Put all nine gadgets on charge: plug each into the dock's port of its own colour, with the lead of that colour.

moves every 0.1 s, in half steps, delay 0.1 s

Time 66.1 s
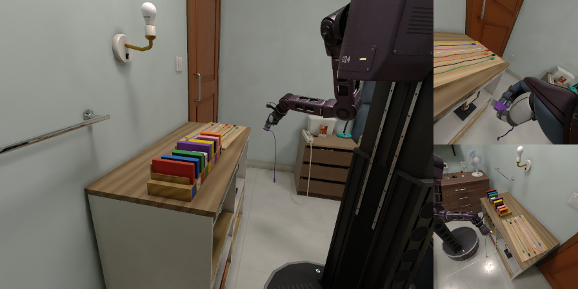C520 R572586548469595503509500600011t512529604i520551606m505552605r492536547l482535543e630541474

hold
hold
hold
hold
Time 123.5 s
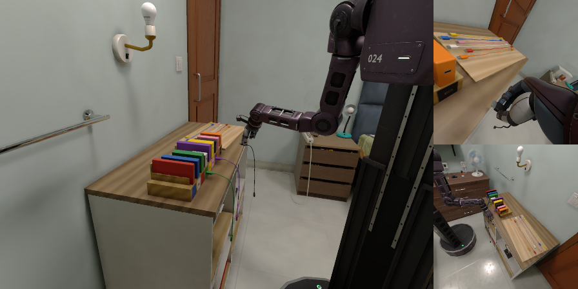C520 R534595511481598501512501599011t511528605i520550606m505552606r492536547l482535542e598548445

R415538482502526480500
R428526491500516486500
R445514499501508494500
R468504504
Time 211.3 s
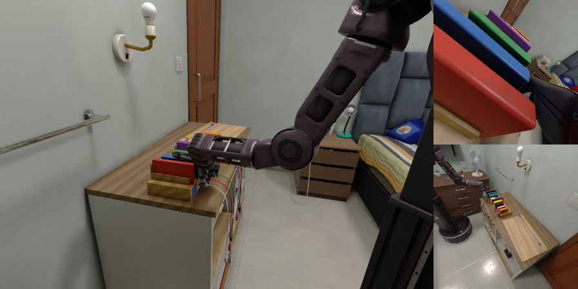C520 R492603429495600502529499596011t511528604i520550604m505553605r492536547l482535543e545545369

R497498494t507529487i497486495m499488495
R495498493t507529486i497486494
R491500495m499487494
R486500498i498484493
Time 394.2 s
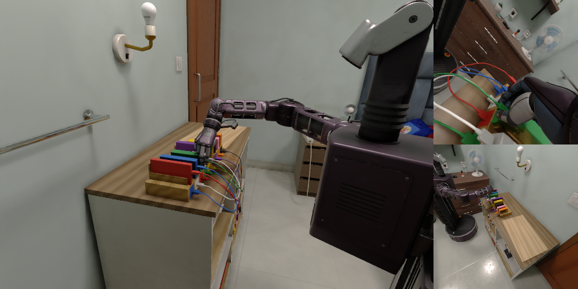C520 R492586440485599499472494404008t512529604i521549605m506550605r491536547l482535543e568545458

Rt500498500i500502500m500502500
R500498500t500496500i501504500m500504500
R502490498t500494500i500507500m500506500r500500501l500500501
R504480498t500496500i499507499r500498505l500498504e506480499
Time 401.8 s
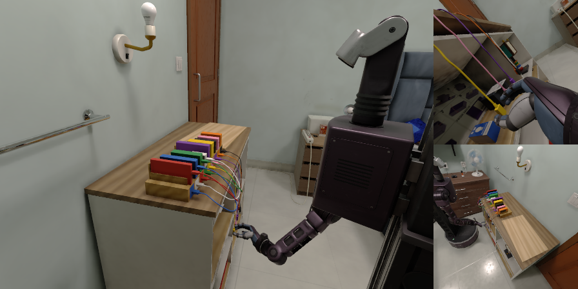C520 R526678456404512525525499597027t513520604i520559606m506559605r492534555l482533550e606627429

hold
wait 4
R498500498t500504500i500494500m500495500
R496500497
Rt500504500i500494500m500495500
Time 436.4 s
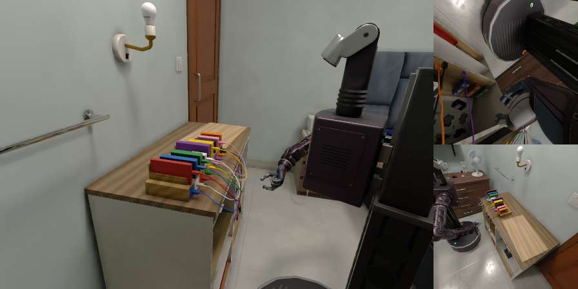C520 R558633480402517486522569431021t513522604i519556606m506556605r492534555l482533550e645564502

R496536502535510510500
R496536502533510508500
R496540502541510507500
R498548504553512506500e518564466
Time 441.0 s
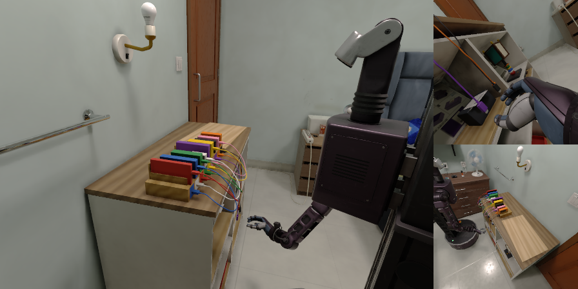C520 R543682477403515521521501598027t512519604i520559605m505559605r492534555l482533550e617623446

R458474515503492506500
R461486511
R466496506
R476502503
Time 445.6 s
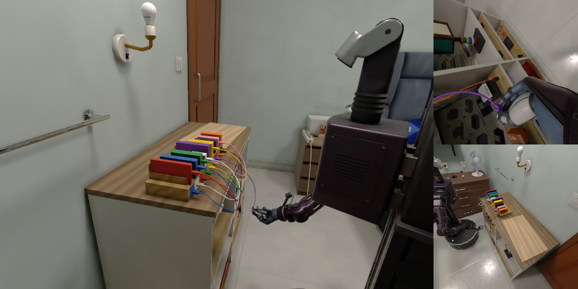C520 R549661472404486523496593537008t512527604i520547606m505548605r492535547l482534543e640608463

R510456479429484511500e533440538
R507452477429480509500e531438537
R505448477428478505500
R505442477429476499500
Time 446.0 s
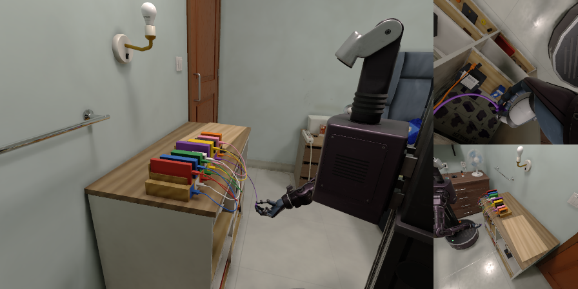C520 R551651467402490517487598483008t512527604i520547606m505548605r492535547l482534543e648595472

R505438475431474494500
R505432471432472490500
R502426469434472484500
R499422472439474477500
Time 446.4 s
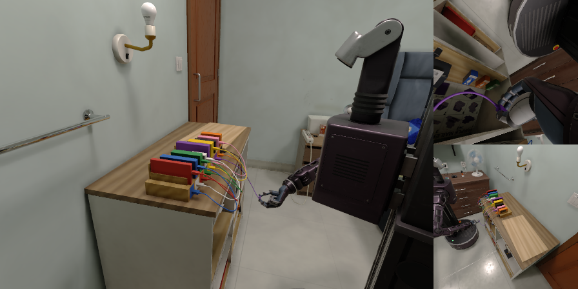C520 R552638461400502501501576435008t512527604i520547606m505548605r492535547l482534543e650581478

R495420474446476470500
R493418475453480465500
R489418475459486461500
R483416476463492460500
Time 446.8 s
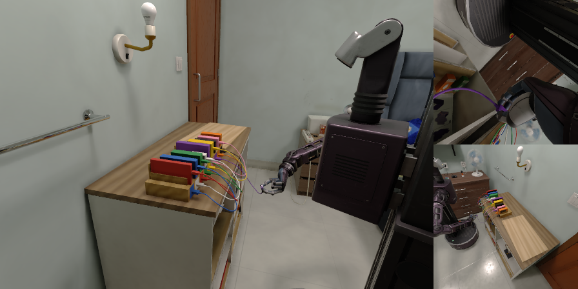C520 R552621454404521481526542413008t512527604i520547606m505548605r492535547l482534543e647571484

R479416476467498460500
R479416476473502457500
R481416474475506457500
R481418474477510458500
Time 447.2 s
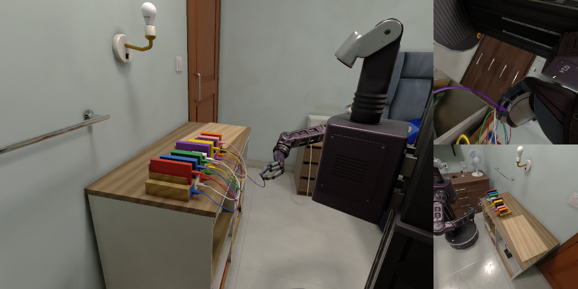C520 R549603449415545473535511407008t512527604i520547606m505548605r492535547l482534543e641567488

R477420475479514460500
R471428479481516462500
R464434484482518464500
R452444490484520466500
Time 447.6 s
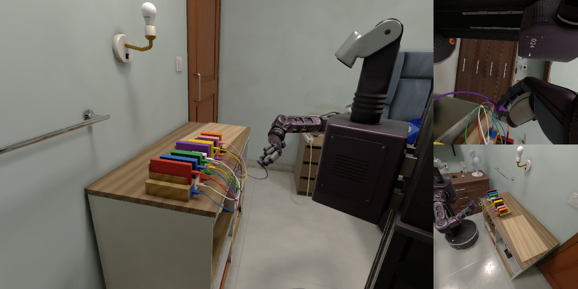C520 R544587445428564474525489404008t512527604i520547606m505548605r492535547l482534543e633563492

R441454495486522469500
R432466502488524471500
R424474507489524473500
R427480509491524477500
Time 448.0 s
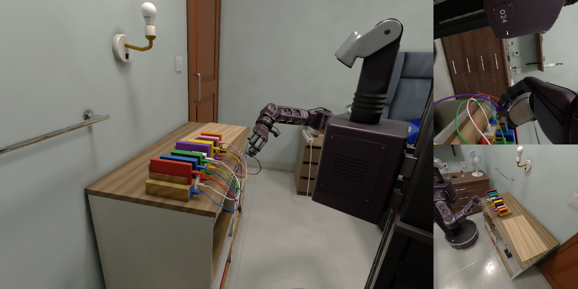C520 R531579445441577478505475403008t512527604i520547606m505548605r492535547l482534543e618560495

R432484508494522481500
R450490506494516487500
R470494504497510492500
R486496500
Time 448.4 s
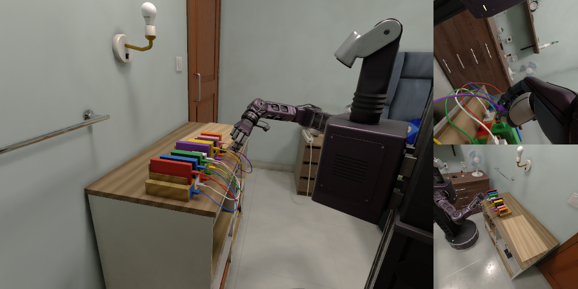C520 R519576447449584481488471405008t512527604i520547606m505548605r492535547l482534543e604557496

R496498498500502500500
hold
hold
hold
R489508509505504489500
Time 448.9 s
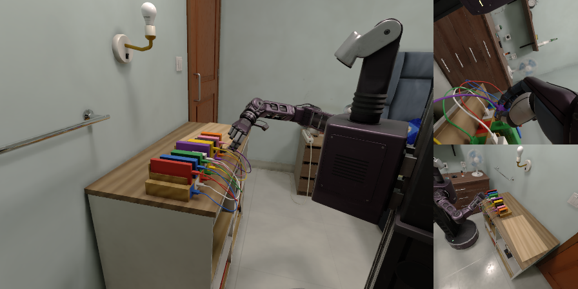C520 R517576447449584481487471405008t512527604i520547606m505548605r492535547l482534543e603556495

R476516521509508477500t503518493r500501499l500501500
R471518526513508472500
R471518528513508472500
R471518528513508472500
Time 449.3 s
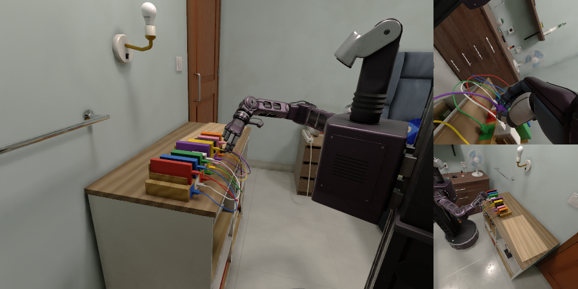C520 R513580452462592489478480405008t513527604i521547606m505548605r492536547l482535543e597553495

R471518526513508472500
R471518526511508474500
R471516524511508478500
R468512518508504487500
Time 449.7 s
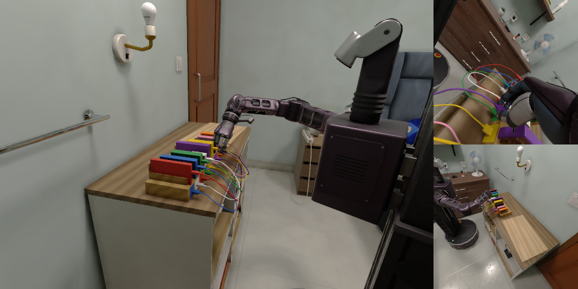C520 R507584459481598499470493405008t513527604i521547606m505548605r492536547l482535543e586549492

R467508512503502494500
R477504507
R486500502
hold
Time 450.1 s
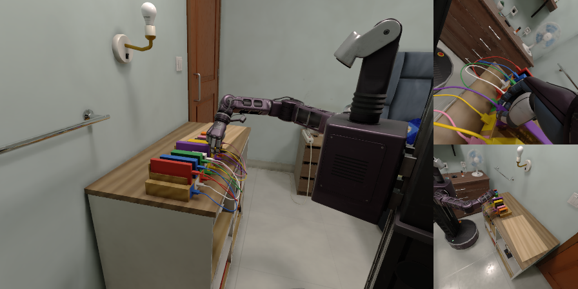C520 R502586462486599501468497405008t513527604i521547606m505548605r492536547l482535543e578548489

hold
R500498498
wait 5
R502498496
hold
hold
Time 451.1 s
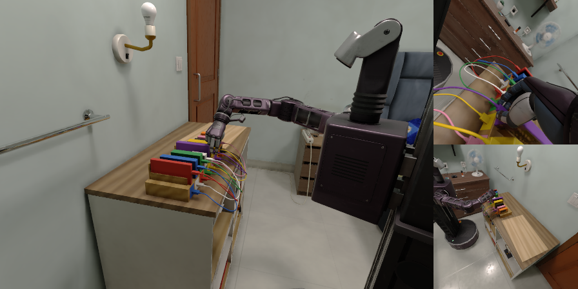C520 R501586462486599501468497405008t513527604i521547606m505548605r492536547l482535543e578548488

R500498498
hold
R498498498
R494500499
R492500499e496490497
R494500499e494486497
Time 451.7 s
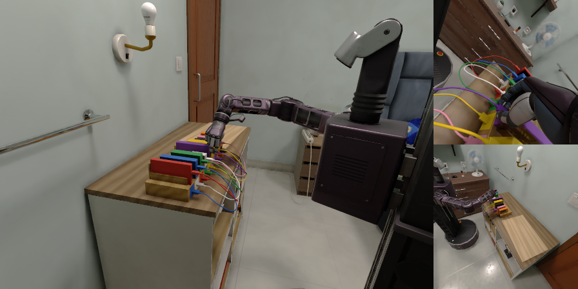C520 R501585462486599501468497405008t513527604i521547606m505548605r492536547l482535543e577548488

R496498498e498490498
R496498498
hold
R498498496
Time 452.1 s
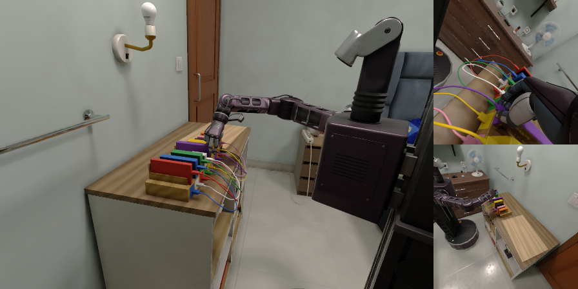C520 R500585462486599501468497405008t514527604i521547606m505548605r492536547l482535543e576546488

R498496498
R498496500
R498498502
R498502502
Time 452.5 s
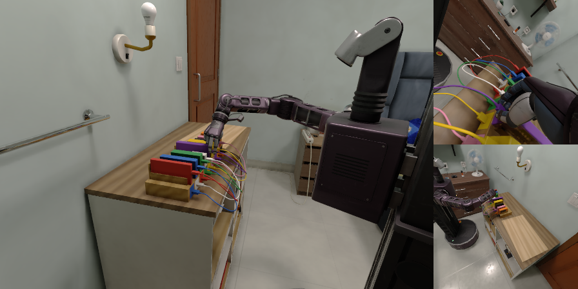C520 R500585462486599501468497405008t514527604i521547606m505548605r492536547l482535543e576546488

R498504502
R498504500
R498504498
R498504496t500517494
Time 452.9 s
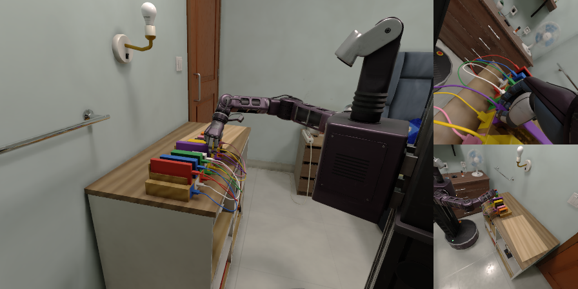C520 R500585462486599501468497405008t514527604i521547606m505548605r492536547l482535543e576546488

R495500495
R495498495
R497496494
R500496496
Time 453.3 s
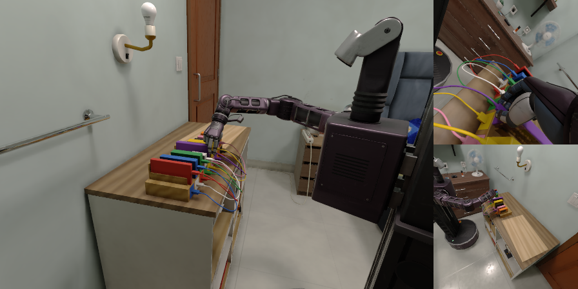C520 R499586461486599501468497405008t514527604i521548606m505547605r492536547l482535543e576546488

hold
R500498496
hold
hold
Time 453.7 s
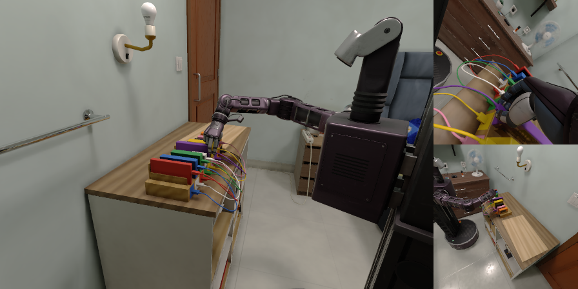C520 R499586461486599501468497405008t514527604i521548606m505547605r492536547l482535543e576546488

R500498498
R500498502t498518494
R498496504
R497498504
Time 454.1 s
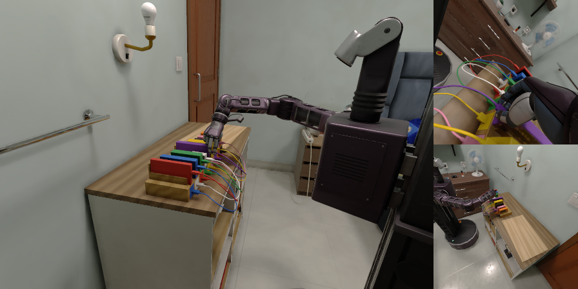C520 R499586462486599501468497405008t514527604i521548606m505547605r492536547l482535543e576546488

R493498505
R491498505
R491498505
R491500505
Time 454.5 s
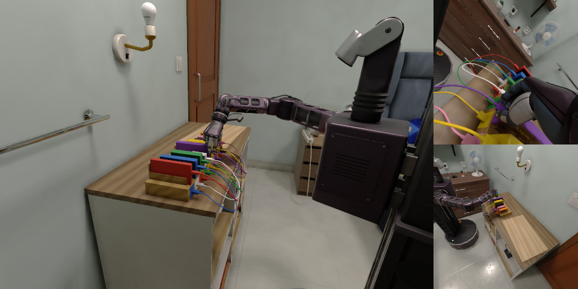C520 R499585462486599501468497405008t514527604i521548606m505548605r492536547l482535543e575546487

R492500503
hold
hold
R498500500t499508497i498495498m500495498
R504498500t499500500i500499500m500499500
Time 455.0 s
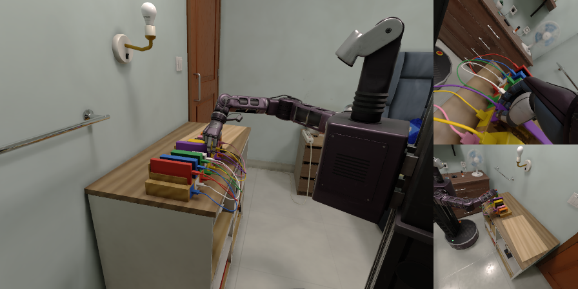C520 R499585463486599501468497405008t513528604i521548606m505549606r492536547l482535543e575546487

R504490500t500498500i500502500m500502500
R504480500502500502500t501496500i500504500m500504500
R506462497503500512500t501494500i500509499m500508499r500500501l500500501
R509448495507500523500t500496500i499508499m500506499r500497503l500500503
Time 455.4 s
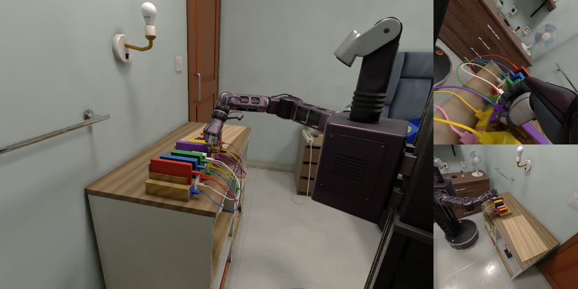C520 R499583463484599502468497405014t513525604i521551606m505552606r492536547l482535543e576545487

R511440493510500533500t499499500i499505499r500499504l500499503
R513442492511498537500i499501500r500497504l501498505
R519462490505494528500r500500505l500499503
R528486484502488514500
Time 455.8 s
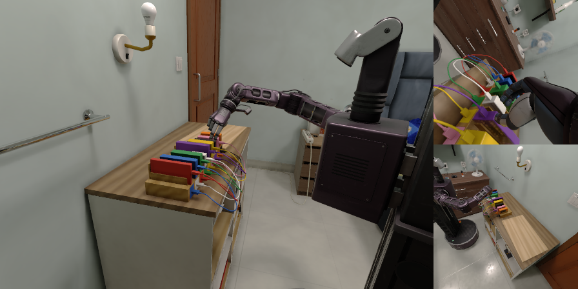C520 R501570462461592508470496405022t513522604i520557605m505557605r492534551l482534547e585542491

R547500474497476510500l500500501
R570502465496464515500r500500502
R586502459496458521500
R595502452499454524500l500500501
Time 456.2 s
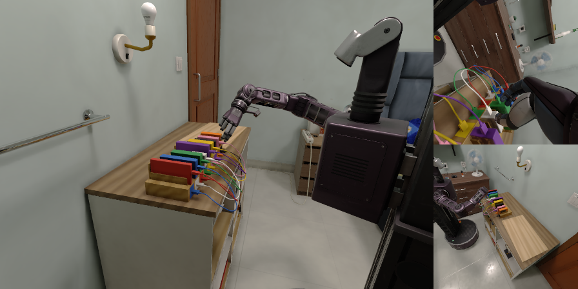C520 R513570457451587498490492401022t513522604i520557605m505557605r492534555l482534549e595545494

R597502450499454528500
R597504452500454532500
R593510456502454536500l501499501
R584520462503456540500
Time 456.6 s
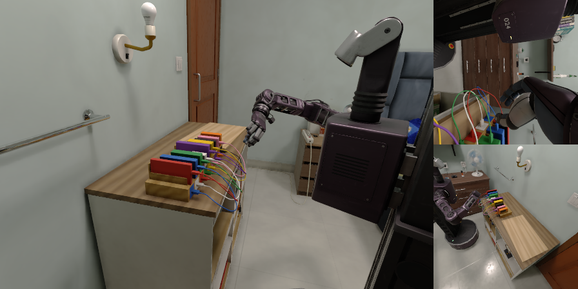C520 R533570446436574480525495403022t513522604i520557605m505557605r492534555l482534549e611552496

R567538472503460544500
R552558484506464548500
R534580496508468551500
R519594506510474553500
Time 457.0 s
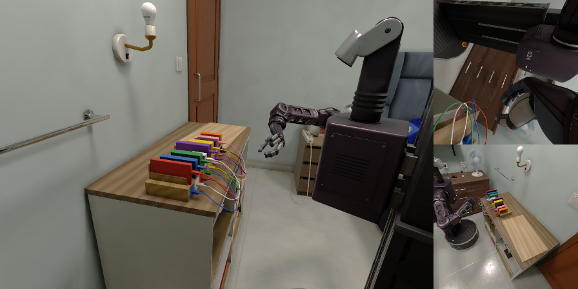C520 R546579441422550462550512414022t513522604i520557605m505557605r492534555l482533550e628560494

R511604511515480555500
R508608513517486554500
R508610515521494556500
R508610515527502555500e534526480
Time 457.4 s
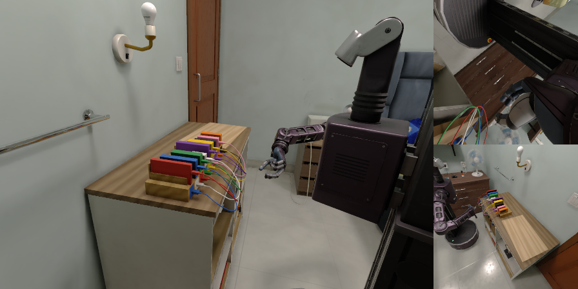C520 R548601443413521455550541423022t513522604i520557605m505557605r492534555l482533550e637568489

R508608513535512554500e530524480
R506608515540520550500
R506602519547526543500
R507596521555532538500
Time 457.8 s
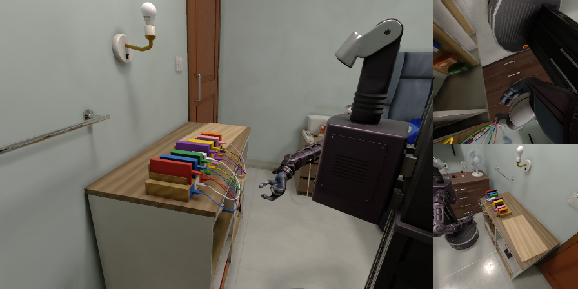C520 R549624447406496466520573435022t513522604i520557605m505557605r492534555l482533550e644575485

R505586524564534530500
R503578526567536522500
R501570526568536516500
R499564526570534512500e501558460
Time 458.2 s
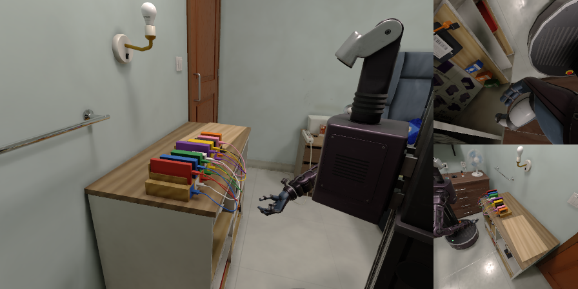C520 R551642453402487486491596474022t513522604i520557605m505557605r492534555l482533550e649586477

R499558526571532505500e491558461
R499554524573530501500
R497550523574526497500
R497548523574524493500
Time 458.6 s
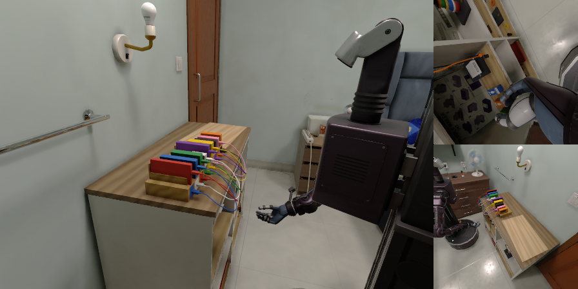C520 R551656460401487502489593536022t513522604i520557605m505557605r492534555l482533550e647602465

R497546523573522489500
R494544519573520487500
R492542517574518481500
R490542517574516477500
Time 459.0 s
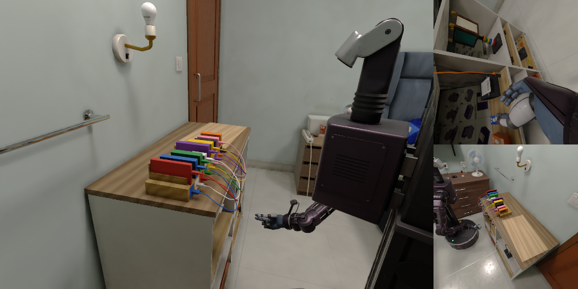C520 R551665464401492510502566575022t513522604i520557605m505557605r492534555l482533550e642611457

R486544518571512473500
R484548518567510470500
R478554517561508468500
R472558516553508471500
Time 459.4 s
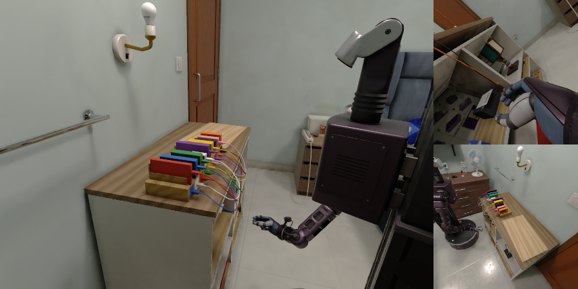C520 R548677469402508518519511598022t512522604i520557605m505557605r492534555l482533550e626623445

R475548513532506482500
R483530508511502491500
R490516503
hold
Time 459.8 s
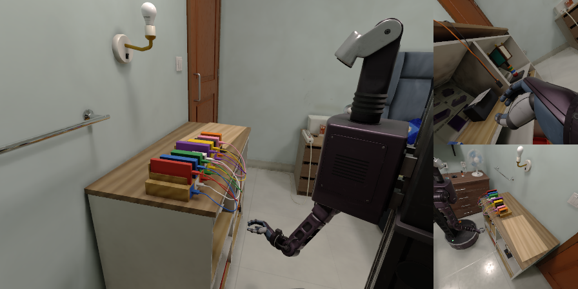C520 R544684471403513522521495598022t512522604i520557605m505557605r492534555l482533550e614626440

hold
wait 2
R500500500
R500502502
hold
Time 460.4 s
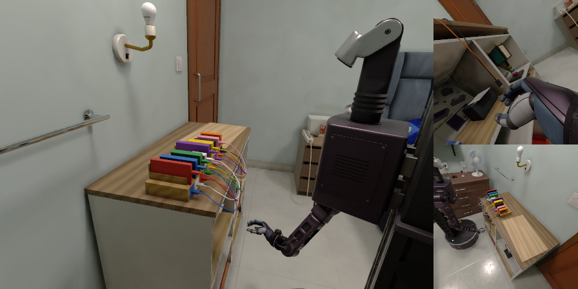C520 R544685471403513522521495598022t512522604i520557605m505557605r492534555l482533550e613626439

R498500500
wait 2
B501499500
B505491499
B512478497
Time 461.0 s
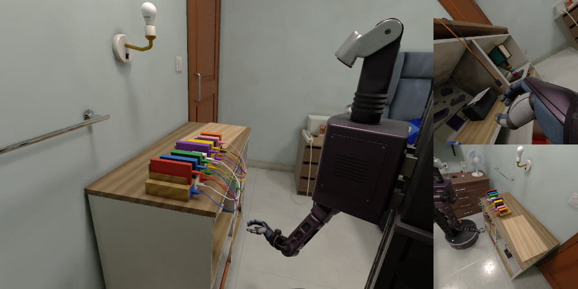C520 R544685471403513522521495598022t512522604i520557605m505557605r492534555l482533550e613626439

B518466495
B521461494
B518466494
B512478496
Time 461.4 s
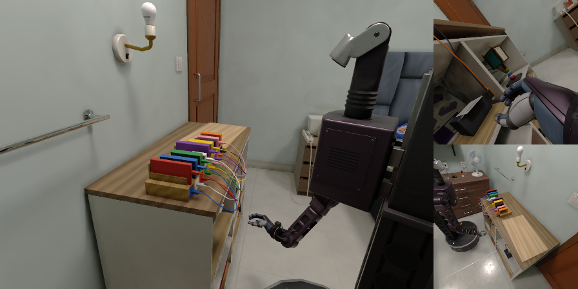C520 R548685486404513523523495597022t512522604i520557605m505557605r492534555l482533550e617626453

R497496494502500500500
hold
hold
hold
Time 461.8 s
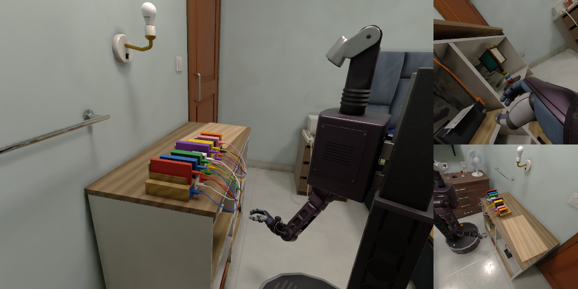C520 R550685493404513524523495597022t512522604i520557605m505557605r492534555l482533550e619626459

hold
hold
hold
R482486502498508502500t500497500i500503500m500503500
